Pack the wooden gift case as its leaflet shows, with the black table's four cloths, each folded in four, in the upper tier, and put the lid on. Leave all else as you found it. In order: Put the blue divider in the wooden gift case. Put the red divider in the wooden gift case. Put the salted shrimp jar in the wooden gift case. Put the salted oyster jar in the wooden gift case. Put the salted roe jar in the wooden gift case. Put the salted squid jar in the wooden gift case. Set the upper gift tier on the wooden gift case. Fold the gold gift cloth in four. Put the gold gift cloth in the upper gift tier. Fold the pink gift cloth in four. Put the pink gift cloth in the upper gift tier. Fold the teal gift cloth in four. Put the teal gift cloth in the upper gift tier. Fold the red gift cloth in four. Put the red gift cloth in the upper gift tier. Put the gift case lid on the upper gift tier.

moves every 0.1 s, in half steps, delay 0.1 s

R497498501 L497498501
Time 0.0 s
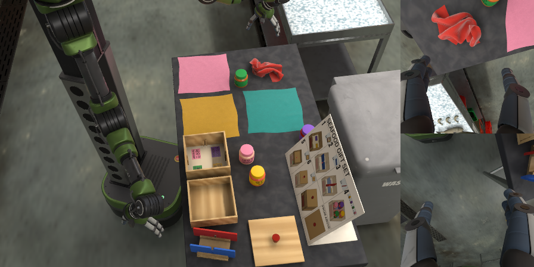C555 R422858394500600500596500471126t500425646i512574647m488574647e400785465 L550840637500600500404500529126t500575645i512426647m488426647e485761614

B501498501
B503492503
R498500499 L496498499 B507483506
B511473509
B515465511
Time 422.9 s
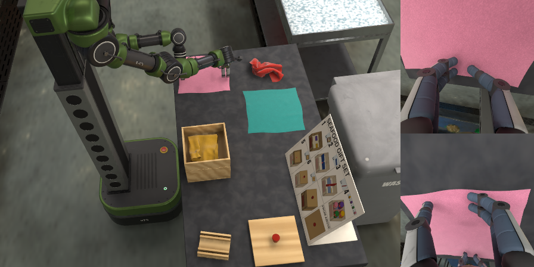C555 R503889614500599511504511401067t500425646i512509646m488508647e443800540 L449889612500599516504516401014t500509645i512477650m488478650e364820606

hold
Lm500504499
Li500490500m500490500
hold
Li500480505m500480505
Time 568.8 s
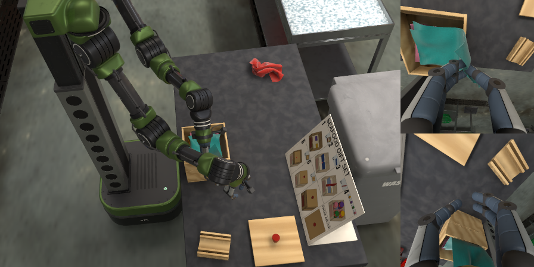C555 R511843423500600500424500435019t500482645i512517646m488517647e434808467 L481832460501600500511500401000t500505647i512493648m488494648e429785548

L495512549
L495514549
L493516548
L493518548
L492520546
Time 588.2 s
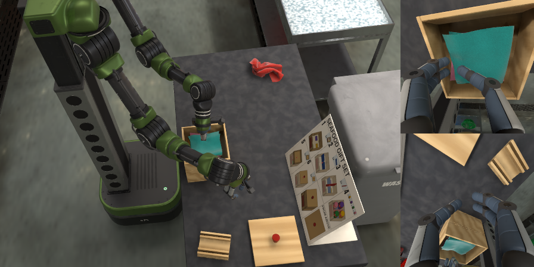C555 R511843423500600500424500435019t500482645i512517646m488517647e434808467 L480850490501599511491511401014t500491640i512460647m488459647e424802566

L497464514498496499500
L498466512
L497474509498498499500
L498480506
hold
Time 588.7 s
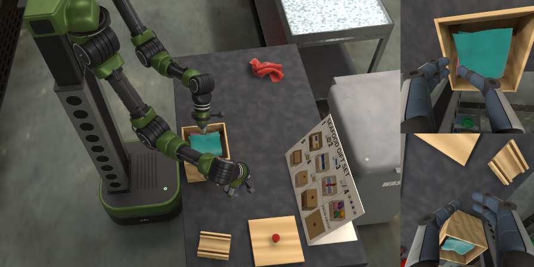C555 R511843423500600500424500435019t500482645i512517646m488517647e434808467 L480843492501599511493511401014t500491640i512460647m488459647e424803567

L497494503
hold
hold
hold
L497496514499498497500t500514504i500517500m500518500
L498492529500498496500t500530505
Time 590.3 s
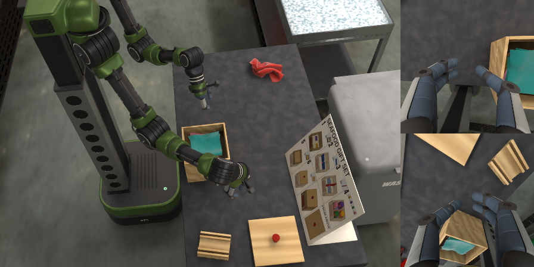C555 R511843423500600500424500435019t500482645i512517646m488517647e434808467 L483841530523596516501516401030t500524646i512477647m488477646e409818590

L508524622508494484500
L509524621509494482500
L507524620509494482500
L510524619509496482500
L512530617511498483500
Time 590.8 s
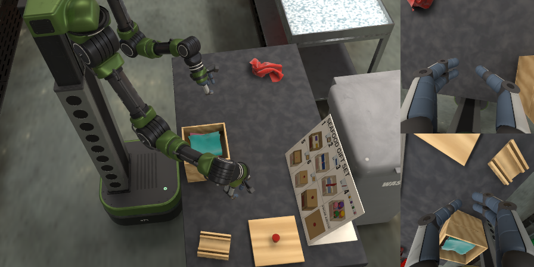C555 R511843423500600500424500435019t500482645i512517646m488517647e434808466 L486847556534592521507520402030t500524646i512477647m488477646e396822603

L515536614511500483500
L521544610514504484500
L524550607515506482500
L528556604517508483500
L528558604517508483500
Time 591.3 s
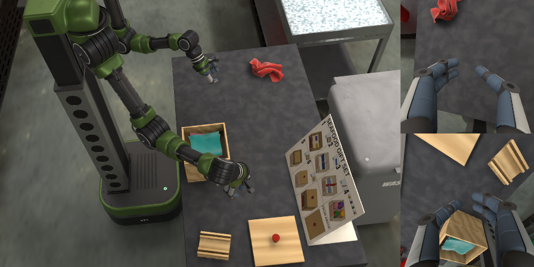C555 R511843423500600500424500435019t500482645i512517646m488517647e434808466 L490853577544586527509526404030t500524646i512477647m488477646e385823610

L528558604515506482500
L528558604515506482500
L530558605514506480500
L528558602513506481500
L527554600513506481500
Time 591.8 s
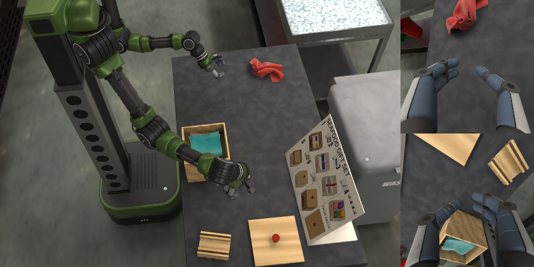C555 R511843423500600500424500435019t500482645i512517646m488517647e434808466 L499867602557575534508536407030t500524646i512477647m488477646e380823611

L524550590511506483500
L521538572509504486500
L514528550506502489500
L507514528
hold
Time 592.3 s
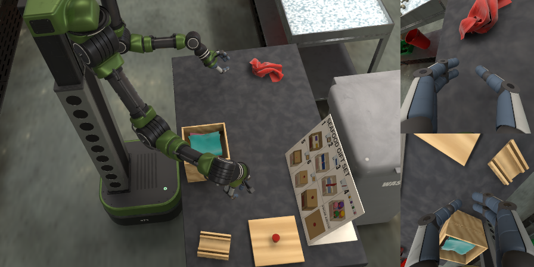C555 R511843423500600500424500435019t500482645i512517646m488517647e434808466 L505877619567565537509541409030t500524646i512477647m488477646e380823609

hold
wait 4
L498500499
hold
hold
hold
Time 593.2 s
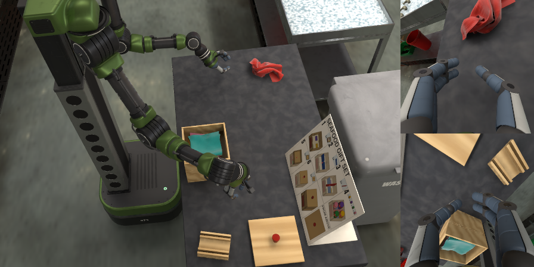C555 R511843423500600500424500435019t500482645i512517646m488517647e434808466 L505878620567564537510542410030t500524646i512477647m488477646e380823609

L505502504t500495500i500504500m500504500
L514504507497500501500i500505500m500505500
L531510516494498504500t500495500
L543516522492498505500t500495500i500505500m500505500
L556520527489498507500t500497499i500502500m500502500
L561522531487498506500t500488495i500509497m500508497
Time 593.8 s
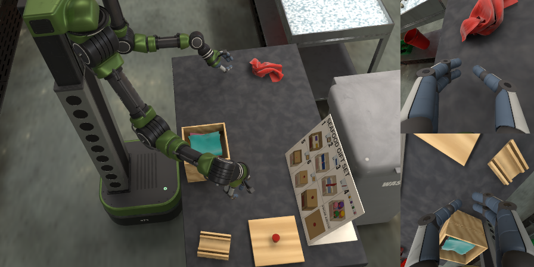C555 R511843423500600500424500435019t500482645i512517646m488517647e434808466 L509879622566566536510540409019t500518646i512482647m488482646e386823610

L562522529487498506500t500497499i500502499m500502499
L555520529487496506500t500492497i500507498m500507498
L543514522t500503502i500499501m500499501
L529508515493498502500t500496499i500504499m500504499
L514504507t500506503i500497502m500497502
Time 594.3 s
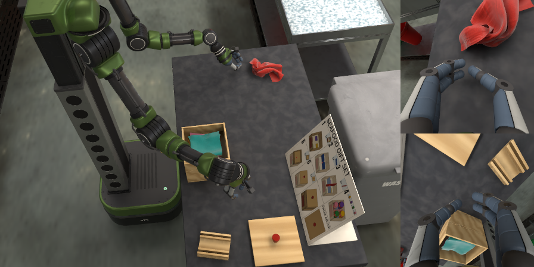C555 R511843423500600500424500435019t500482645i512517646m488517647e434808466 L522884627562572531510532406004t500510643i512488645m488488645e402821613

hold
hold
hold
Lt500494500i500489500m500490500
Li500488500m500488500
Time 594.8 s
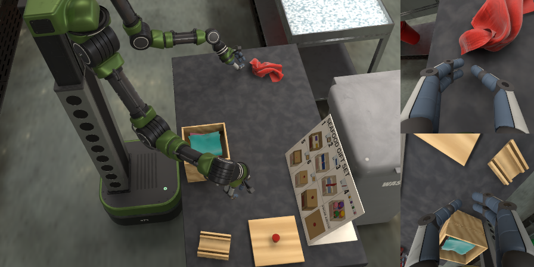C555 R511843423500600500424500435019t500482645i512517646m488517647e434808466 L524885628562573530510531405012t500515646i512486647m488486647e405821613

Li500488500m500488500
Li500487500m500487500
Lm500490500
hold
hold
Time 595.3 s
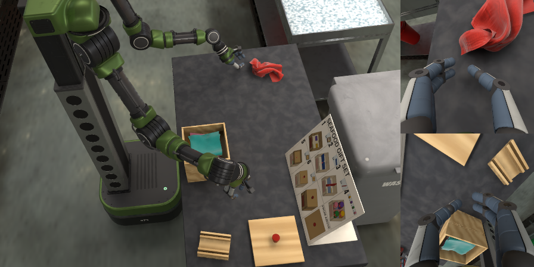C555 R511843423500600500424500435019t500482645i512517646m488517647e434808466 L524885628562573530510531405023t500509646i512468647m488469647e405821613

hold
hold
L501500503
L505502504
L513504505
L519506507499500502500
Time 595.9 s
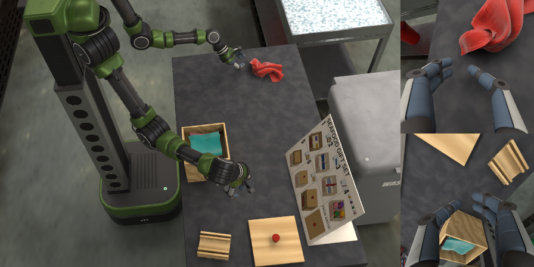C555 R511843423500600500424500435019t500482645i512517646m488517647e434808466 L525885628562573530510531405026t500509646i512466647m488466647e405821613

L524508509
L526508510
L527506508
L525504507
L527502508
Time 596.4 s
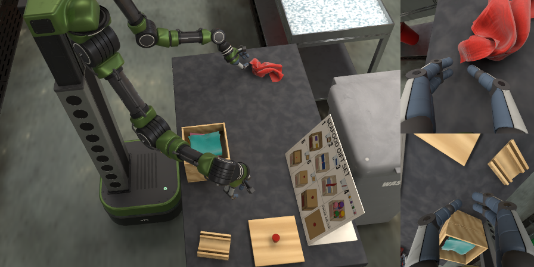C555 R511843423500600500424500435019t500482645i512517646m488517647e434808466 L531887630561573530510531405026t500509646i512466647m488466647e412819615

L525502507
L521500506
L514502503
hold
L502500501
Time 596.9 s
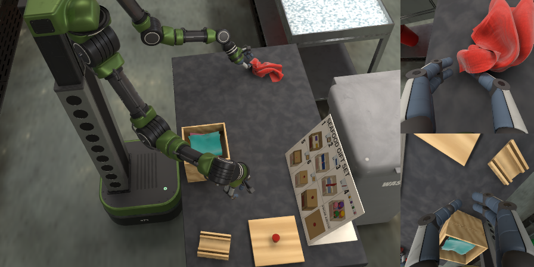C555 R511843423500600500424500435019t500482645i512517646m488517647e434808466 L536888630561573530510531405026t500509646i512466647m488466647e418817616

hold
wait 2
Lt500495500i500505500m500505500
hold
Lt500495500i500505500m500505500
Lt500495500i500505500m500505500
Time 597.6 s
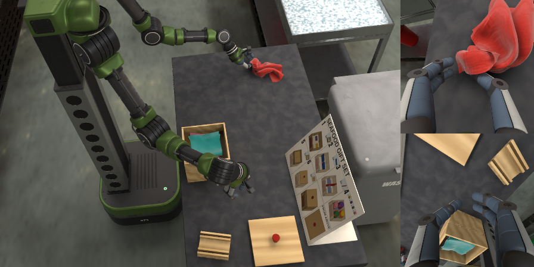C555 R511843423500600500424500435019t500482645i512517646m488517647e434808466 L536888630561573530510531405020t500506646i512469647m488469647e418817616

Li500505500m500505500
Li500505500m500505500
Li500505500m500505500
Li500505500m500505500
Li500505500m500505500
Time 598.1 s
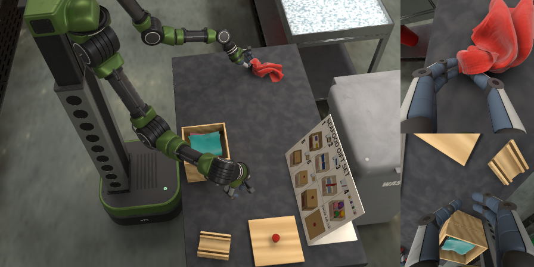C555 R511843423500600500424500435019t500482645i512517646m488517647e434808466 L536888630561573530510531405008t500501646i512476647m488476647e418817616

Li500505500m500505500
Li500505500m500505500
Li500506500m500505500
Li500506500m500505500
Li500506500m500505500
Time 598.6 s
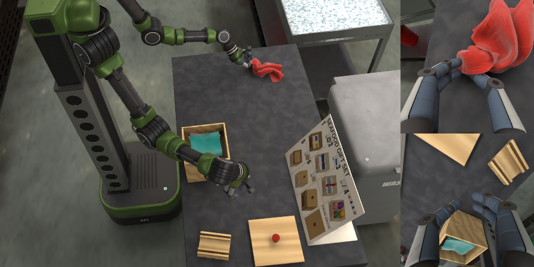C555 R511843423500600500424500435019t500482645i512517646m488517647e434808466 L536888630561573530510531405001t500501646i512483647m488483647e418817616

Li500506500m500505500
Li500506500m500506500
Li500507500m500506500
Li500507499m500507499
Li500508499m500507499
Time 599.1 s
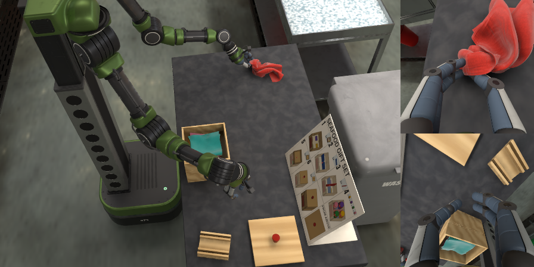C555 R511843423500600500424500435019t500482645i512517646m488517647e434808466 L536888630561573530510531405000t500502646i512490648m488489648e418817616

Li500509499m500508499
Lm500508499
Lm500508499
Lt500493496i500508496m500506497
Lt500487494i500511495m500509495
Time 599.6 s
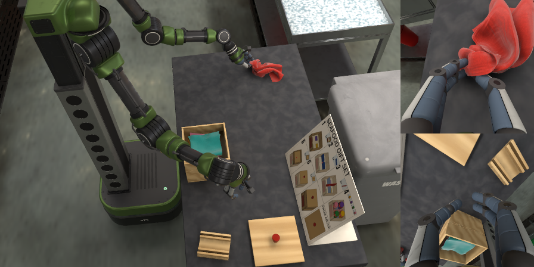C555 R511843423500600500424500435019t500482645i512517646m488517647e434808466 L536888630561573530510531405000t500505647i512495648m488494648e418817616

Lt500483491i500515493m500513493
Lt500483491i500515493
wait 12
L497488501
L496476500497500501500
L496454499497502501500
L495436496495502502500
L493420491494504504500
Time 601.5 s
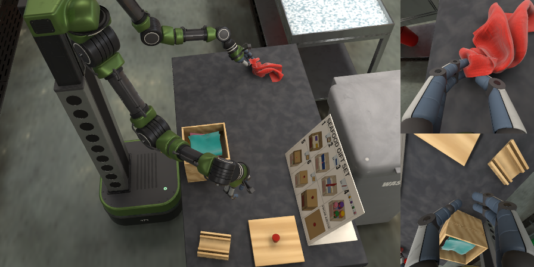C555 R511843423500600500424500435019t500482645i512517646m488517647e434808466 L536883630561574529509530405000t500504646i512495648m488494647e417817616

L489414490493502506500
L484412486493502508500
L481412482493502508500
L478412479493502508500
L478412479493500508500
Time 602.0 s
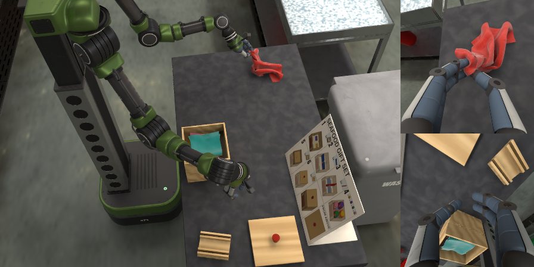C555 R511843423500600500424500435019t500482645i512517646m488517647e434808466 L533865627558578524506526404000t500504646i512495648m488494647e415818615

L476412478493500508500
L477412476491500507500
L477414476491500507500
L475414476491500507500
L472418473493500508500
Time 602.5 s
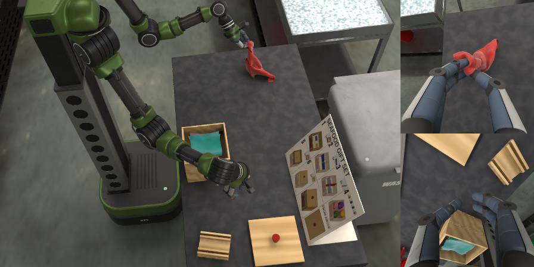C555 R511843423500600500424500435019t500482645i512517646m488517647e434808466 L528847622553582520504520402000t500504646i512495648m488494647e414818615

L467422469492500510500
L462426465492500510500
L460430460492498510500
L456432456492498510500
L455434454494498511500
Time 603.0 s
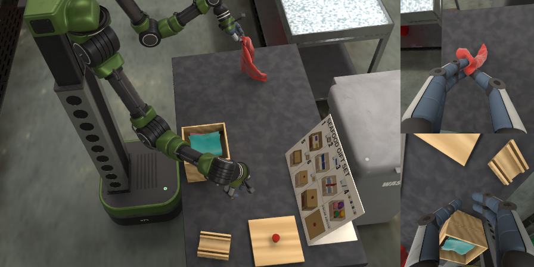C555 R511843423500600500424500435019t500482645i512517646m488517647e434808466 L521831614547587515504515401000t500504646i512495648m488494647e416818614

L453434455492498510500
L453434455493498508500
L455434456493498508500
L455436454492498510500
L454440451492498510500
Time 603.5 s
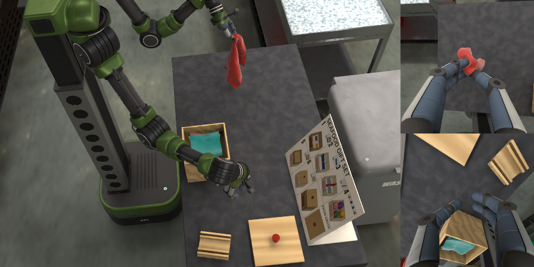C555 R511843423500600500424500435019t500482645i512517646m488517647e434808466 L511817604542590512504511401000t500504646i512495648m488494647e418817612

L450444450490498509500
L447450446490498509500
L446456444488498508500
L447464442490498509500
L450470445488496508500
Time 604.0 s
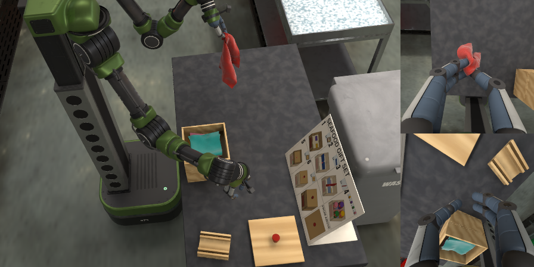C555 R511843423500600500424500435019t500482645i512517646m488517647e434808466 L500806592535593506505505400000t500504646i512495648m488494647e420816609

L461476456
L471484470492498504500
L484492486
L491496495
hold
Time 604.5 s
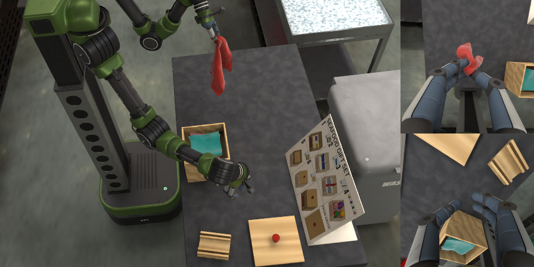C555 R511843423500600500424500435019t500482645i512517646m488517647e434808466 L493802584532595502507500400000t500504646i512495648m488494647e420816607

hold
hold
hold
hold
hold
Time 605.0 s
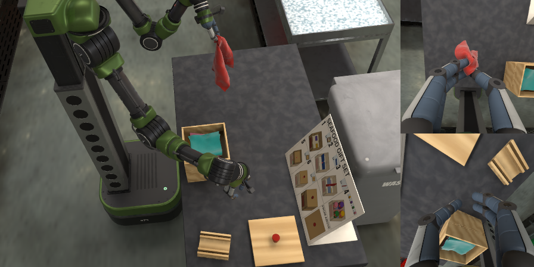C555 R511843423500600500424500435019t500482645i512517646m488517647e434808466 L493802584532595502507500400000t500504646i512495648m488494647e420816606

hold
hold
hold
hold
hold
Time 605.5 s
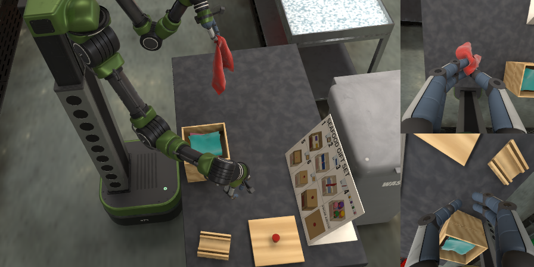C555 R511843423500600500424500435019t500482645i512517646m488517647e434808466 L493802584532595502507500400000t500504646i512495648m488494647e420816606

hold
hold
hold
hold
hold
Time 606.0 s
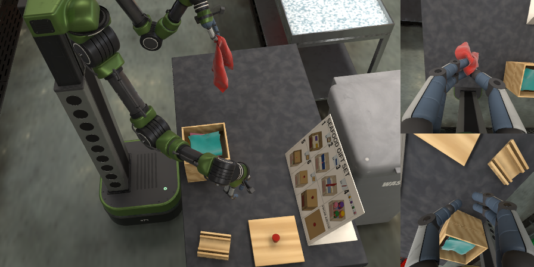C555 R511843423500600500424500435019t500482645i512517646m488517647e434808466 L493802584532595502507500400000t500504646i512495648m488494647e420816606

hold
hold
hold
hold
hold
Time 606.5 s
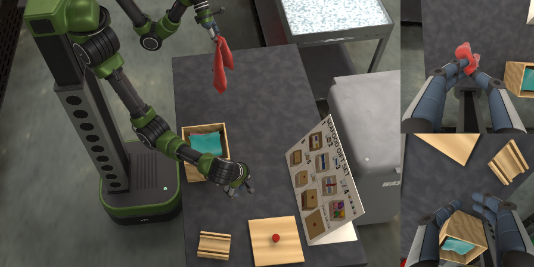C555 R511843423500600500424500435019t500482645i512517646m488517647e434808466 L493802584532595502507500400000t500504646i512495648m488494647e420816606

hold
hold
hold
hold
hold
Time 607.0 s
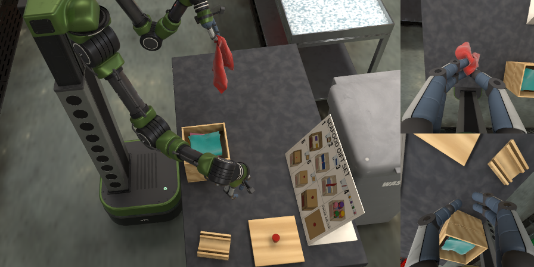C555 R511843423500600500424500435019t500482645i512517646m488517647e434808466 L493802584532595502507500400000t500504646i512495648m488494647e420816606

hold
hold
hold
hold
hold
hold
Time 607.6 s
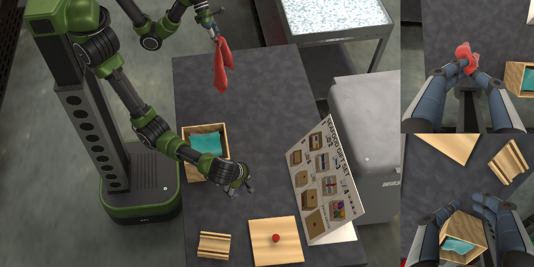C555 R511843423500600500424500435019t500482645i512517646m488517647e434808466 L493802584532595502507500400000t500504646i512495648m488494647e420816606

hold
hold
hold
hold
hold
hold
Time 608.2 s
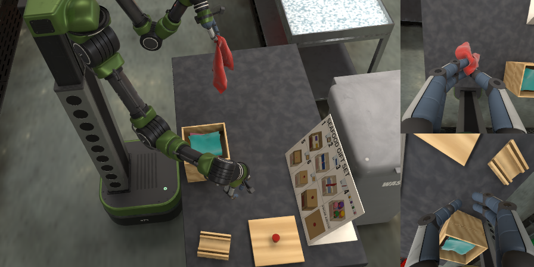C555 R511843423500600500424500435019t500482645i512517646m488517647e434808466 L493802584532595502507500400000t500504646i512495648m488494647e420816606

hold
hold
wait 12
R499494515504500501500t500497500i500503500m500503500
R502490529508498503500
R509480557514498507500
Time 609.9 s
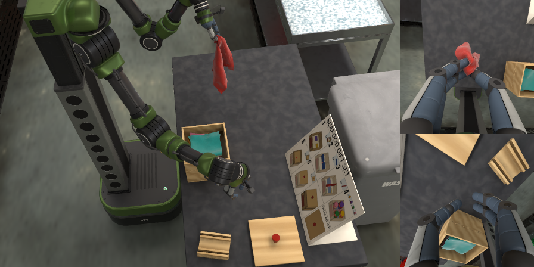C555 R511843424499600501424501435021t500480645i512519647m488519647e434808467 L493802584532595502507500400000t500504646i512495648m488494647e420816606

R513474581520496509500
R516468602527496514500
R518466613529496515500
R518464618531496516500
R518464620531496516500
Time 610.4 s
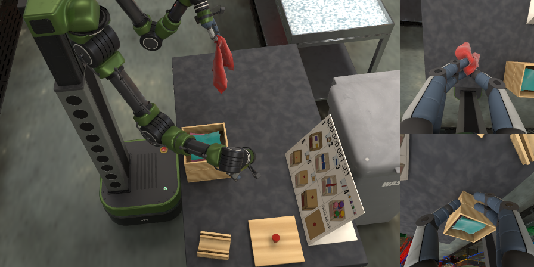C555 R515838442491598518426505433025t500479645i512520647m488520647e438807469 L493802584532595502507500400000t500504646i512495648m488494647e420816606

R513470620532496516500
R511476621532496516500
R506482624531494516500
R503486625531494516500
R500490626529494515500
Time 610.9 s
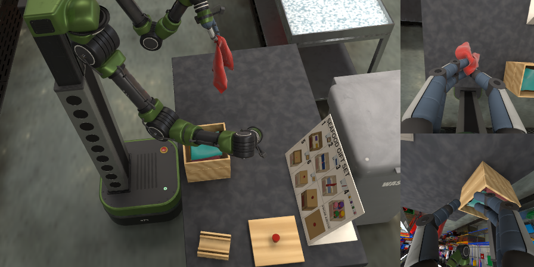C555 R518832468479590539427512433025t500479645i512520647m488520647e443806474 L493802584532595502507500400000t500504646i512495648m488494647e420816606

R500492626531494516500
R500492626529494515500
R500492626528494517500
R500492626528496517500
R500492626527496519500
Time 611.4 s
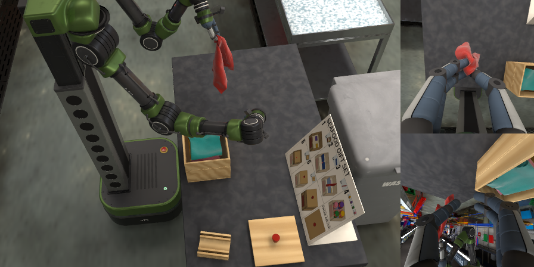C555 R519831493469578554428518432025t500479645i512520647m488520647e444807481 L493802584532595502507500400000t500504646i512495648m488494647e420816606

R499496625527496519500
R499500625525496518500
R497506625525496518500
R494512626525494518500
R494518626523494519500
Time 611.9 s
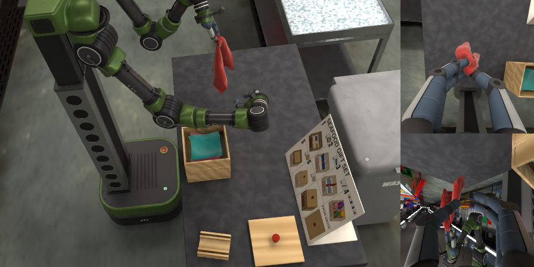C555 R520830523456560567428521434025t500479645i512520647m488520647e446807489 L493802584532595502507500400000t500504646i512495648m488494647e420816606

R494520626523494519500
R494520626521496518500
R493520623520496520500
R492520619516498519500
R492518608515498518500
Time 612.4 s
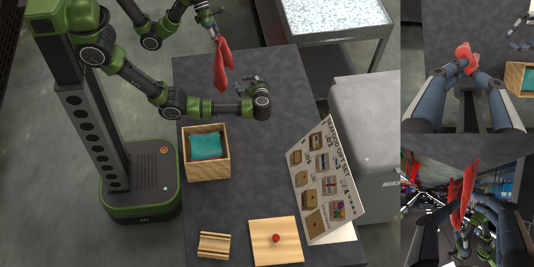C555 R519835549445541573428522434025t500479645i512520647m488520647e450806498 L493802584532595502507500400000t500504646i512495648m488494647e420816606

R494512585512498515500
R495508560
R496504533504500506500
hold
hold
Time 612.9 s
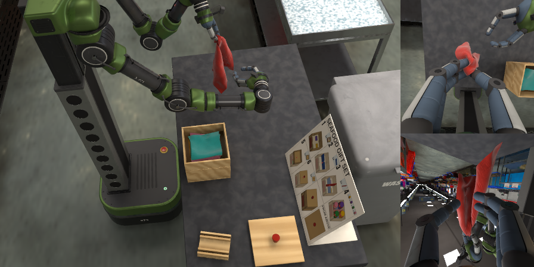C555 R519837565441531575427520434025t500479645i512520647m488520647e455802504 L493802585532595502507500400000t500504646i512495648m488494647e420816606

hold
hold
hold
R498498499
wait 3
R496498499
hold
hold
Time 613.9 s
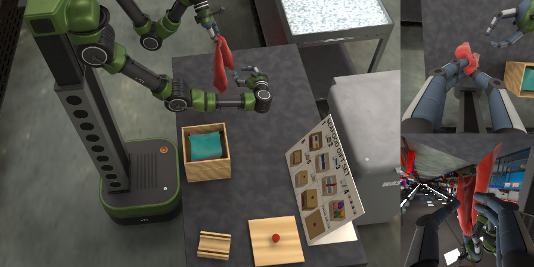C555 R519837565441531575427520435025t500479645i512520647m488520647e455802505 L493802585532595502507500400000t500504646i512495648m488494647e420816606

R498498499
hold
R496500505498500499500
R494504511
R491510520496498500500
R489516530494496500500
R488520538492494499500
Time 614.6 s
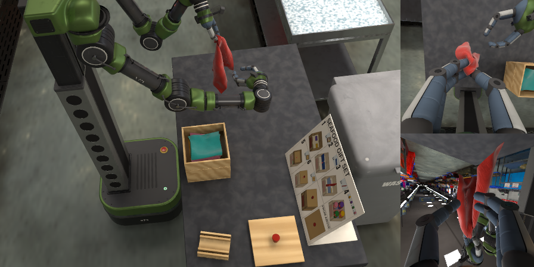C555 R518838566441532574427519434025t500479645i512520647m488520647e455802505 L493802585532595502507500400000t500504646i512495648m488494647e420816606

R487522542490494498500
R486522544489496500500
R484522543489496500500
R485522541489496500500
R487520536491496501500
